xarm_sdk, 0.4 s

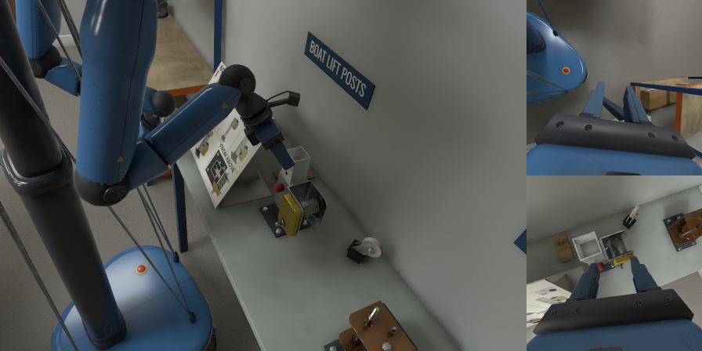R 362 -271 299, 44 -31 -84, -39 -91 13, 57. L 179 222 74, -24 48 -85, 40 84 36, 36. Base. Camera -141 -758 883, 49 54 -69, 79 -60 10
right.set_servo_cartesian([361.9, -270.9, 298.9, 171.0, -31.8, -18.6])
right.set_gripper_position(511)
left.set_servo_cartesian([178.6, 222.4, 74.5, 157.1, -23.3, 163.9])
left.set_gripper_position(322)
base.move(0.0, 0.0, 0.0)

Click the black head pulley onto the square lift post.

right.set_servo_cartesian([422.1, -350.3, 282.7, 175.3, -32.8, -42.4])
left.set_servo_cartesian([179.4, 222.3, 74.3, 157.1, -23.4, 163.9])
base.move(0.0, 0.1, 0.0)
